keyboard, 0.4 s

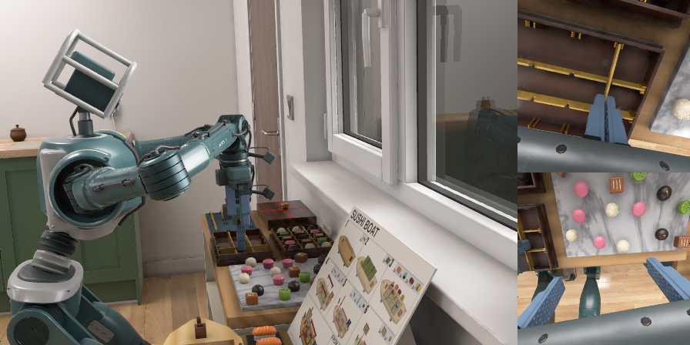R -67 380 1555, 1 100 -1, 30 -1 -95, 110. L -71 508 1733, -1 100 0, 14 0 -99, 2. Base. Camera 544, -1 18 98, 100 5 0

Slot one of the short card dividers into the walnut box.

L> f5 x2
